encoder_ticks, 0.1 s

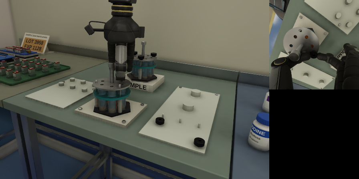R joints 35 74 -2 111 153 4 156, 461 -299 95, 0 1 -100, 96 27 0, 17, tips 0 -22 157, 30 101 174, 0 18 159, -30 103 174. Torso joints 954. Camera -119 -462 295, 91 18 -37, 21 -98 4
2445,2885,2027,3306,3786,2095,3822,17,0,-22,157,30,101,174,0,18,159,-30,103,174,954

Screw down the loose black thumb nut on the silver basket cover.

2440,2885,2025,3306,3785,2098,3821,2,0,-18,155,30,100,174,0,13,157,-30,105,173,954
